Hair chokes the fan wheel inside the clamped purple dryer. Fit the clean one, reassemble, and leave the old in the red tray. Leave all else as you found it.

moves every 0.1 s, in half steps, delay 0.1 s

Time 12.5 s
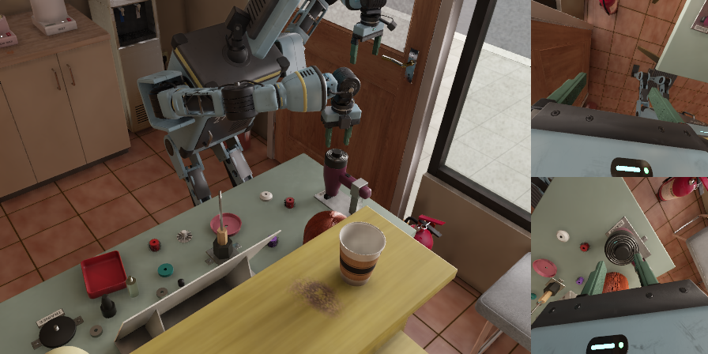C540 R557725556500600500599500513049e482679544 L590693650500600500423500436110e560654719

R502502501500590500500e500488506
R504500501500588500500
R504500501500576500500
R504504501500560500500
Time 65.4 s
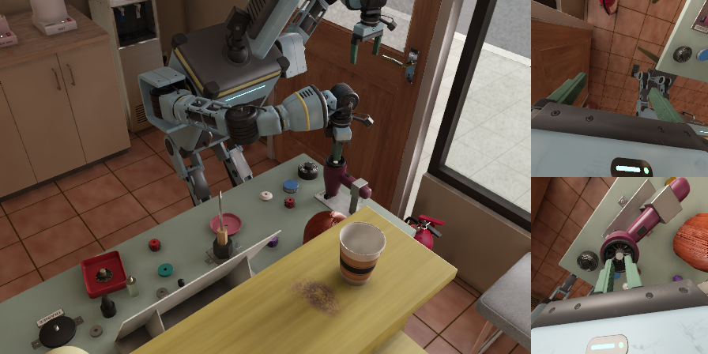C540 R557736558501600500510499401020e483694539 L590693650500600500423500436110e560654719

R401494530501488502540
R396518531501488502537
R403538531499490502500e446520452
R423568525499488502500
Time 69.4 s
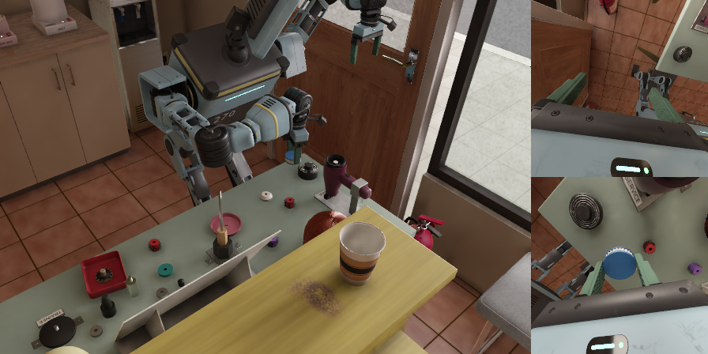C540 R525744568501600500530500405052e464702521 L590693650500600500423500436110e560654719

R562432481502512501500e535456530
R583456475502510501500
R594478472500510500500
R593496470498512499500
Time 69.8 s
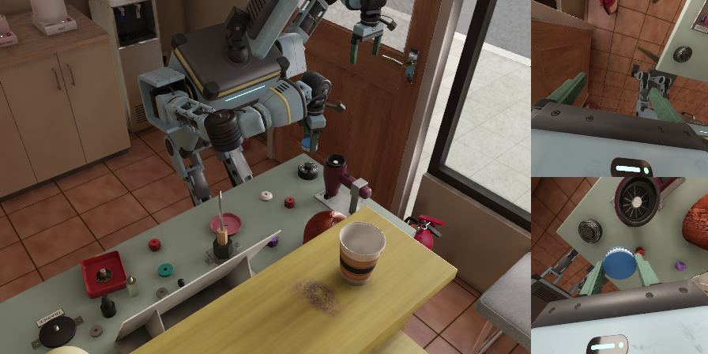C540 R539731563500600501522501402052e471693528 L590693650500600500423500436110e560654719

R586502472498512499500
R570512477499510498500
R551524484499510498500
R530530490498510499500
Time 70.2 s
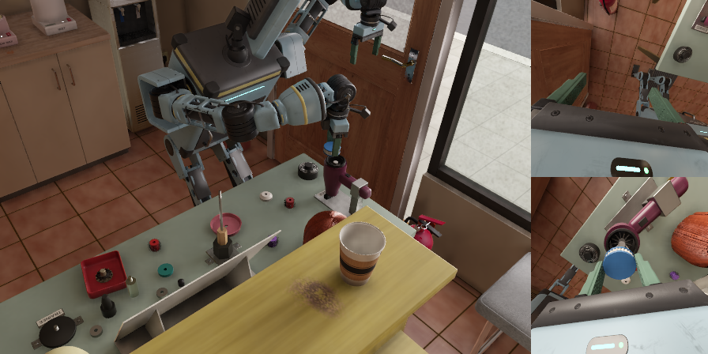C540 R556732558500600500514500401052e482692539 L590693650500600500423500436110e560654719

R514526496498508499500
R505514497
R501504498501500498500
hold
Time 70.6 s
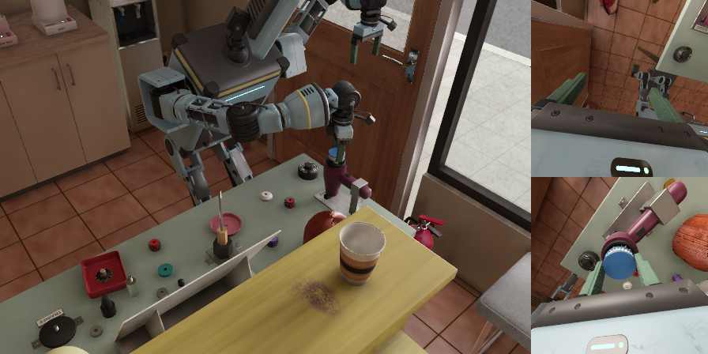C540 R559736557500600500509500400052e485695542 L590693650500600500423500436110e560654719

hold
R499512502
R499522502
R500524500e497506495
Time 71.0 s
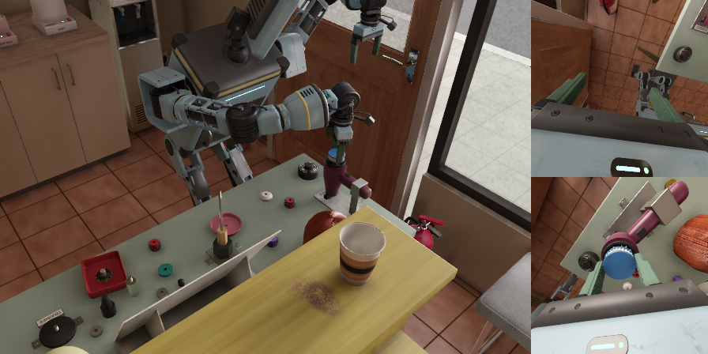C540 R559737558501600500510500400052e485695541 L590693650500600500423500436110e560654719

R501516498 Le500500500
hold
R500508500
hold
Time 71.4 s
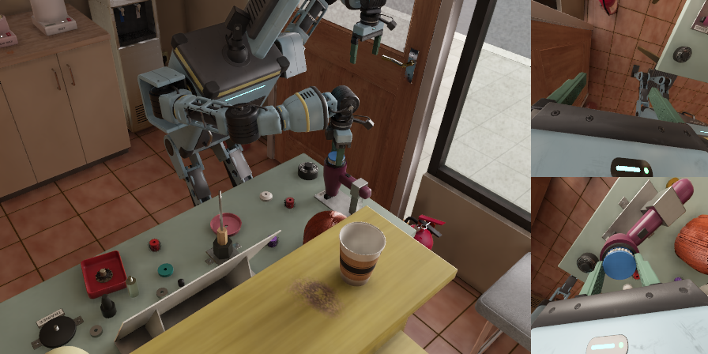C540 R559740557501600500510500400053e484695541 L590693650500600500423500436110e560654719

hold
R500508500499500502511
hold
hold
hold
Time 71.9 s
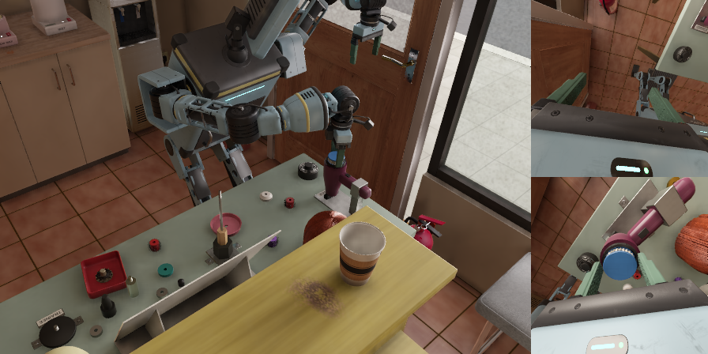C540 R559740558500600500510500400063e484695541 L590693650500600500423500436110e560654719

R501502498
R501496498
R501486498
R500472500
R496462505
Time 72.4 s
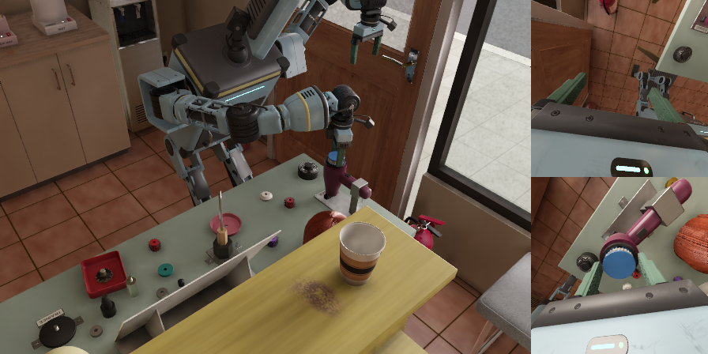C540 R559738557500600500510500400063e485695541 L590693650500600500423500436110e560654719

R485454527
R472450552
R459466573
R450490587
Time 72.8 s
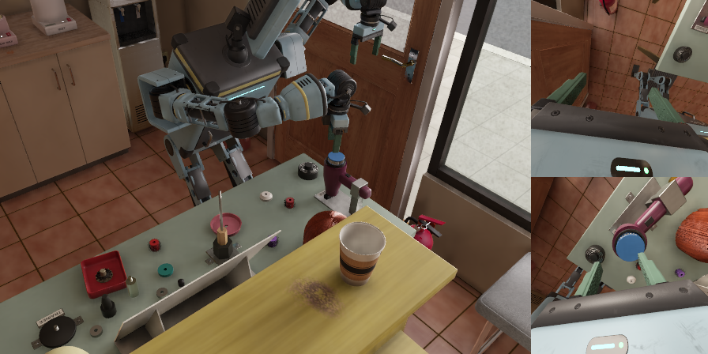C540 R555728565500600500509500400063e484690541 L590693650500600500423500436110e560654719

R447516592
R450534587501500502497e501516496
R460560569e504522495
R472584552500500500497
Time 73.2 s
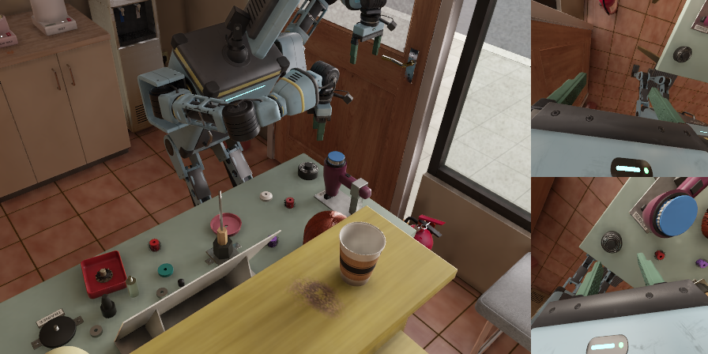C540 R544733584500600500510500400060e483692540 L590693650500600500423500436110e560654719

R483596528
R494594513500500500497
R499584504
R499568502500500500497
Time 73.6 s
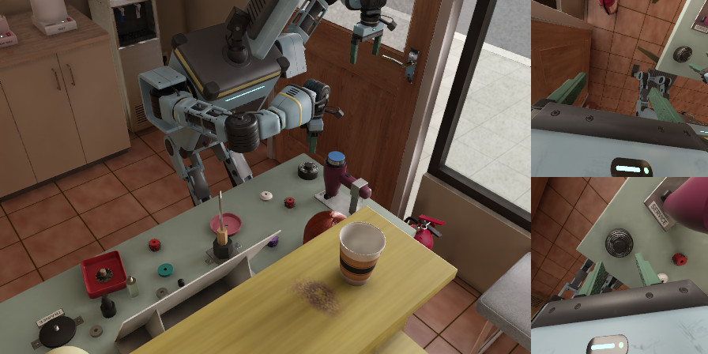C540 R541753589500600500510500400055e483701538 L590693650500600500423500436110e560654719

R500548500
R501532498
hold
R500504500
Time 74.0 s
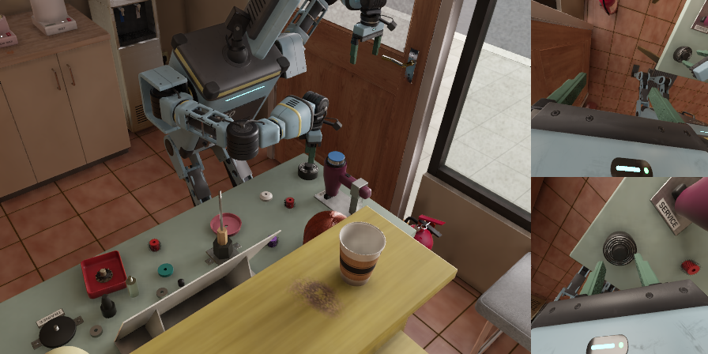C540 R541762590500600500510500400052e483708538 L590693650500600500423500436110e560654719

R500500500
R500500500500500500497
R500502500
R501516498
R501532498500500500492e498512499
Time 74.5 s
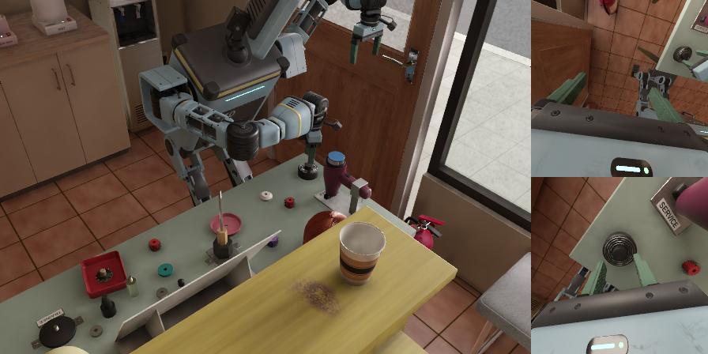C540 R541762590500600500509500400049e483708538 L590693650500600500423500436110e560654719

R502538499e501512502
R502536501
R500530500
R500520500
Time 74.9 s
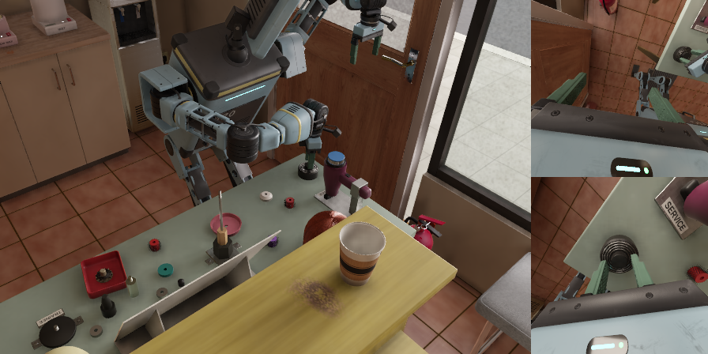C540 R541770589500600500510500400041e483711538 L590693650500600500423500436110e560654719

R500510500
hold
hold
R500500500500500500460
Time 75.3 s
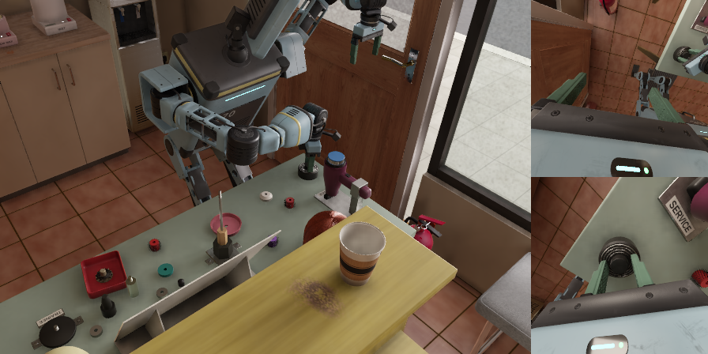C540 R541772589500600500510500400041e483713539 L590693650500600500423500436110e560654719

hold
hold
hold
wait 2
R500476500
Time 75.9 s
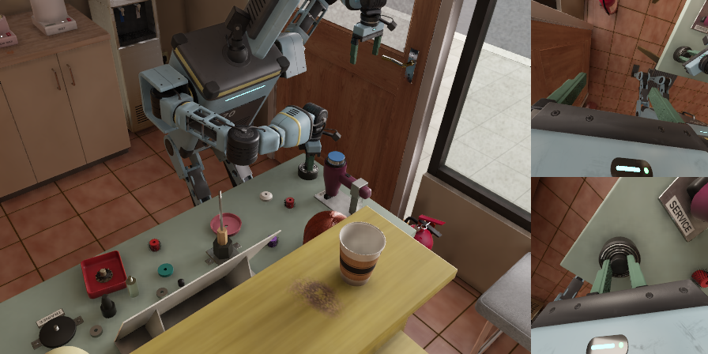C540 R541772589500600500510500400028e483713539 L590693650500600500423500436110e560654719

R500448500
R500422500
R498406501
R499394502e499444502
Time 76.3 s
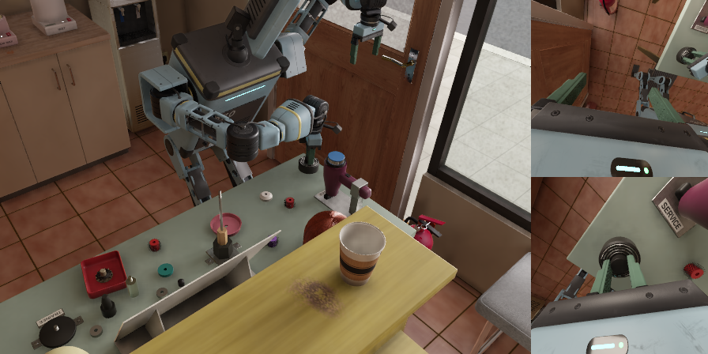C540 R541763589500600500509500400028e483708538 L590693650500600500423500436110e560654719

R500392500502500501500e500436506
R503392497
R505394491
R515408471e498446512
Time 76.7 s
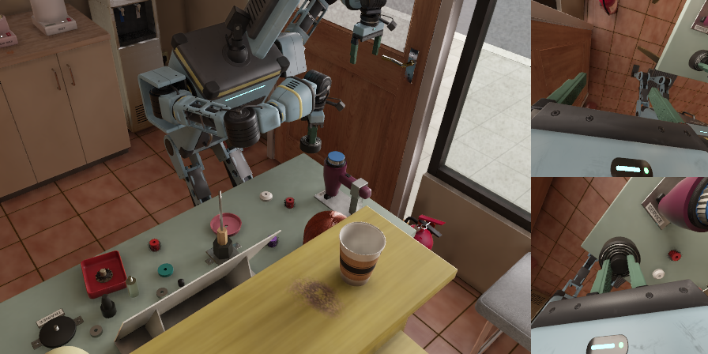C540 R541739589501600500509500400028e483695539 L590693650500600500423500436110e560654719

R528422448e491438510
R541448427e493454508
R549472415e498484506
R550492413e504500507
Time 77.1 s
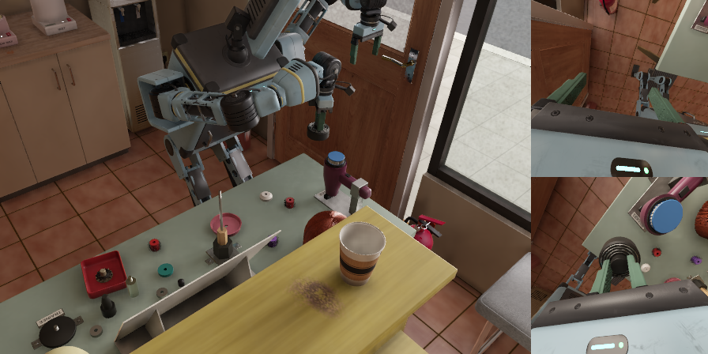C540 R547723579500600500509500400028e482684541 L590693650500600500423500436110e560654719

R546500418e510500514
R538510432
R528516448
R518522470
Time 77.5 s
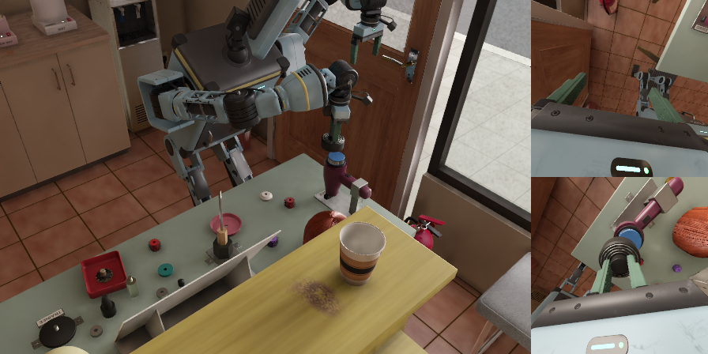C540 R556722561499600500509500400028e484684544 L590693650500600500423500436110e560654719

R510522488
R503514497
hold
hold
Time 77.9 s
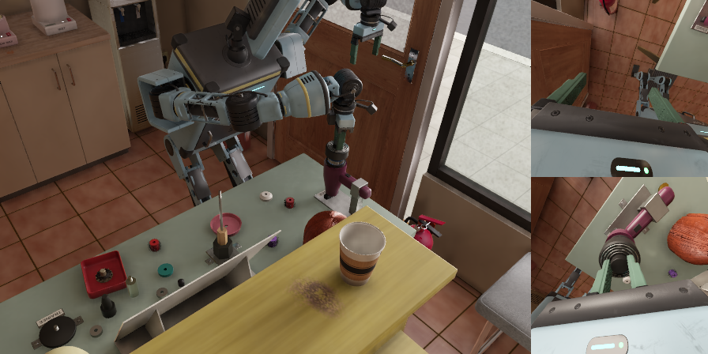C540 R559726557500600500509500400028e485687544 L590693650500600500423500436110e560654719

hold
R502514501
R502526501
R502530501
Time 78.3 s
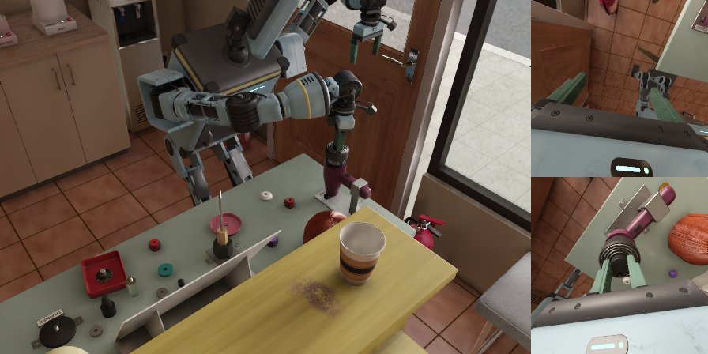C540 R559728557500600500509500400028e485688544 L590693650500600500423500436110e560654719

R501526498
R500520500
R500514500
hold
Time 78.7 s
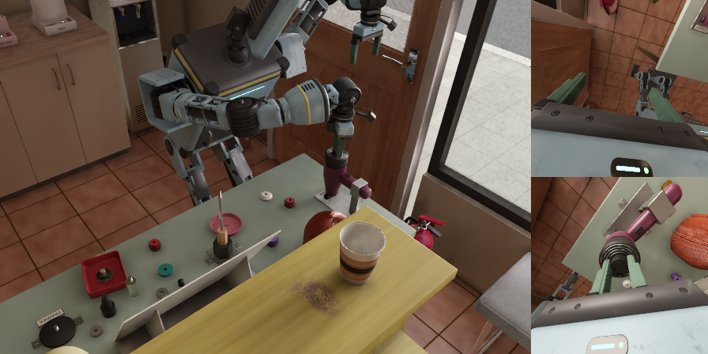C540 R559733557500600499509500400028e485691543 L590693650500600500423500436110e560654719

hold
hold
R500506500502530501500
R500506500502564501500e497498497
R499506502500588500500
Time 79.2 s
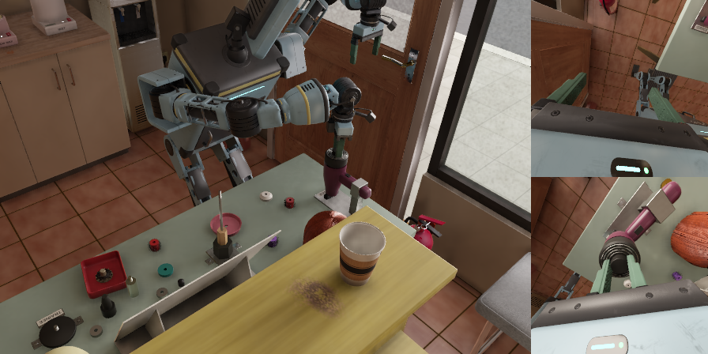C540 R559733557500600500501500400028e485691543 L590693650500600500423500436110e560654719

R501506502500604500500
R501506502500610500500e499494502
R501506502500612500500
R501506502500614500500
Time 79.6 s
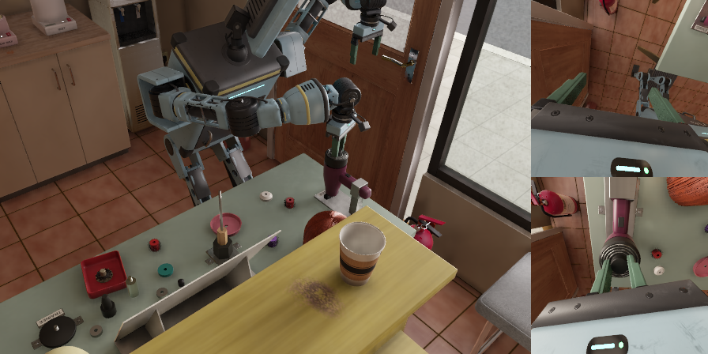C540 R559733557500600500434500425028e484689542 L590693650500600500423500436110e560654719

R501506502500614500500
R501506502499612502500e503496503
R503506503499612502500
R503506503499612502500e503494505
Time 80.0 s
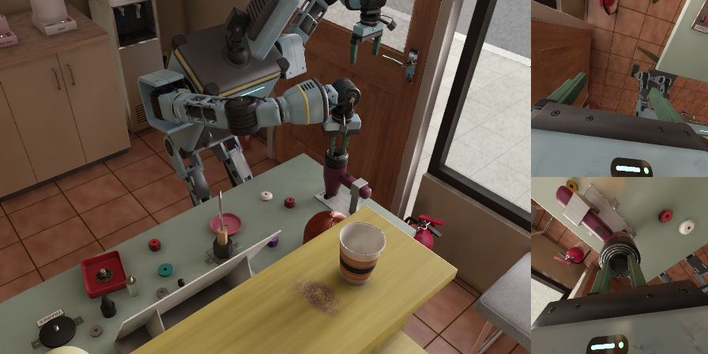C540 R559733557500600500400500498028e484689542 L590693650500600500423500436110e560654719

R503506503499612502500
R503506503501612502500e501492504
R505506504502612501500
R505504504502614501500
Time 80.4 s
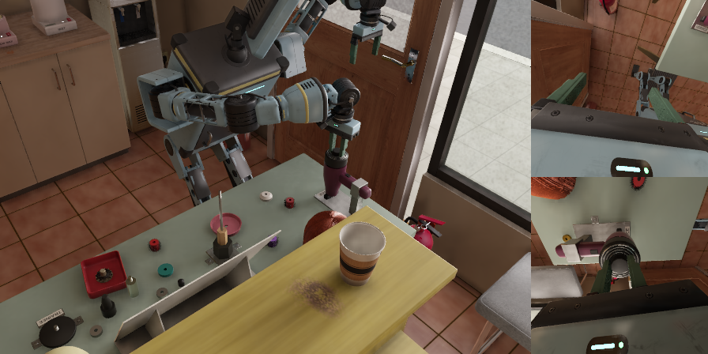C540 R558733557500600500431500573028e484687542 L590693650500600500423500436110e560654719

R506504502502614501500e501492504
R506504502502612501500
R506504502500612500500
R506504502500612500500
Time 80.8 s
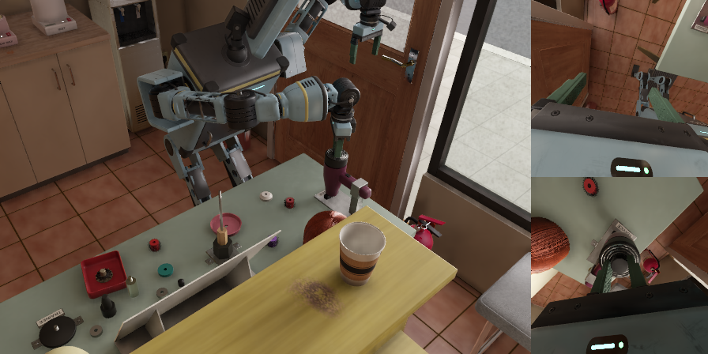C540 R558733557500600500508500600028e483685543 L590693650500600500423500436110e560654719

R506504500500614500500e500488506
R506504500500614500500
R506504500500614500500
R504504499500612500500
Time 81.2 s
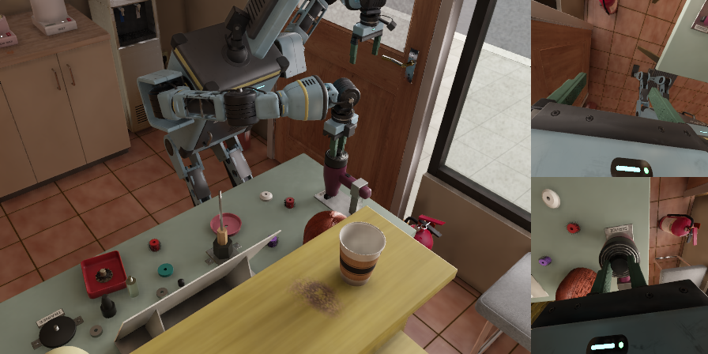C540 R558734557500600500579500561028e483683543 L590693650500600500423500436110e560654719

R504504499500612500500e502484507
R504502499499612502500
R504502499499614502500
R502502499499614502500
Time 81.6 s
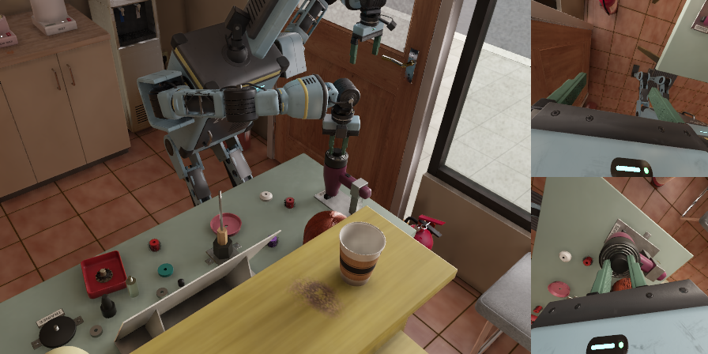C540 R559734558500600501599500483028e483681544 L590693650500600500423500436110e560654719

R502502499499610502500e501486509
R502502499499596502500
R502502499499578502500
R502502501499546502500
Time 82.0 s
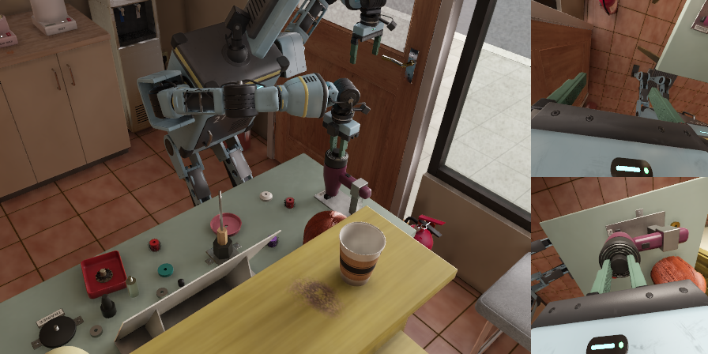C540 R559734557501600500557500418028e483679545 L590693650500600500423500436110e560654719

hold
hold
hold
R502502501500500500513
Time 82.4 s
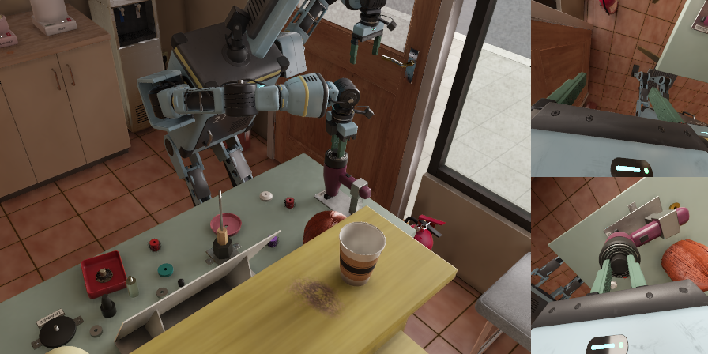C540 R559734557500600500540500408028e483678546 L590693650500600500423500436110e560654719

hold
hold
hold
R498498499500484500500
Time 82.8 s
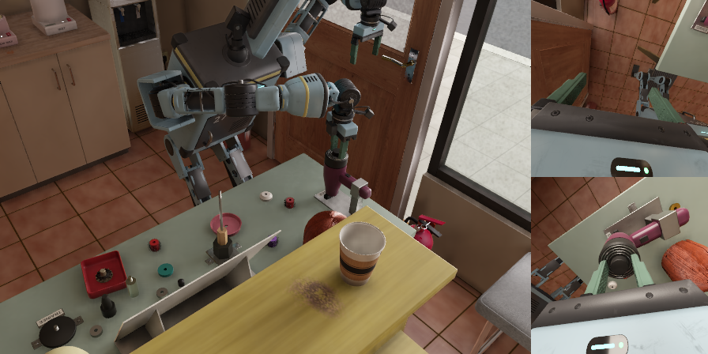C540 R559734557500600500539500408041e483678546 L590693650500600500423500436110e560654719

R500498500500454500500
R500500500502424501500e502508499
R500502500500404500500
R500500500500392500500
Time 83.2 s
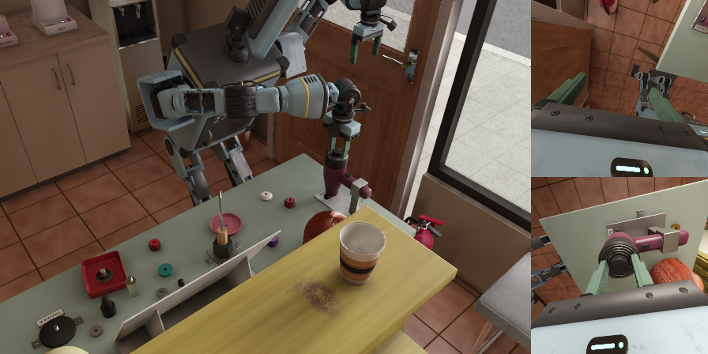C540 R559734557500600500573500431041e483679545 L590693650500600500423500436110e560654719

R500500500500388500500e501510496
R500500500500388500500
R500500500500388500500
R500502500502388501500e501510498
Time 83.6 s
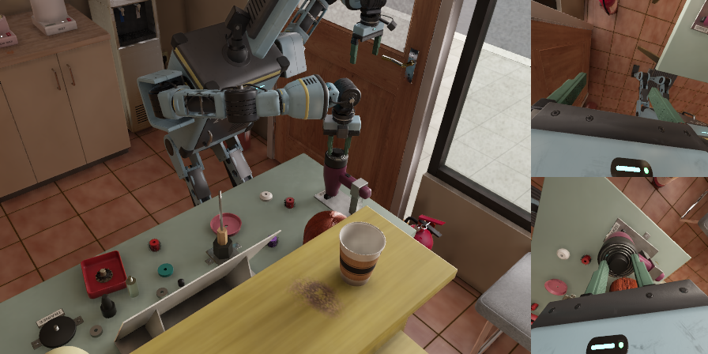C540 R559734557500600500600500507041e483682544 L590693650500600500423500436110e560654719

R500500500501388498500
R500498500501388498500
R498498499500390500500e499510496
R498502499500390500500
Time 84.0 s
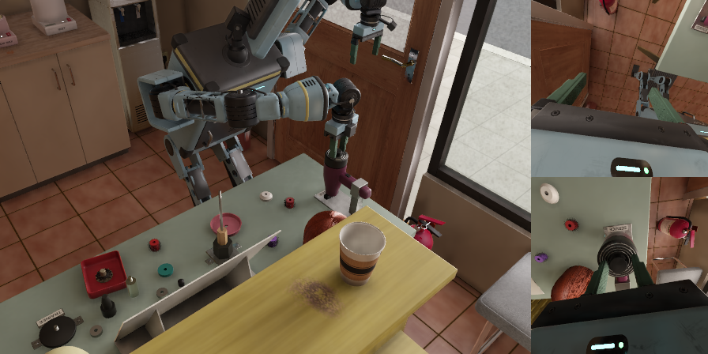C540 R559734557500600500562500579041e483684543 L590693650500600500423500436110e560654719

R500502500500388500500e502504501
R500500500500388500500
R500498500500388500500
R500500500500388500500
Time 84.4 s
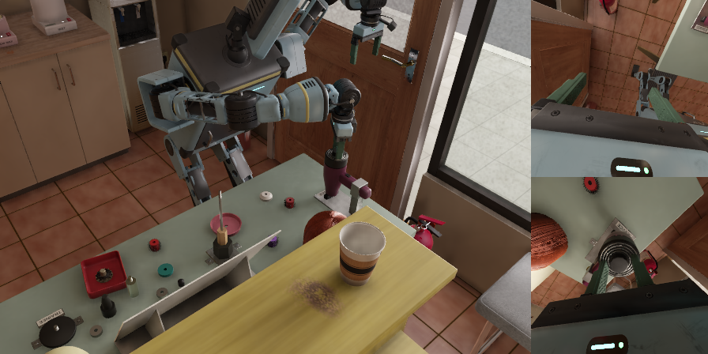C540 R559734557500600500484500599041e484686543 L590693650500600500423500436110e560654719

R500502500500388500500e499508498
R500500500501388498500
R500500500502388499500e501504498
R500502500500388500500
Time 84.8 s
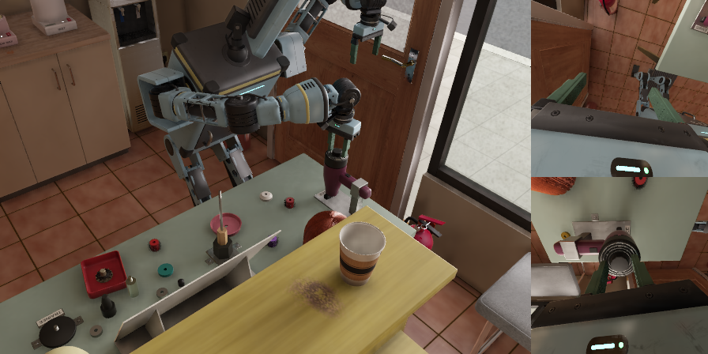C540 R559734557501600500416500554041e484688542 L590693650500600500423500436110e560654719

R500498500500388500500
R500498500500388500500e501500502
R500500500501388498500
R500500500501388498500
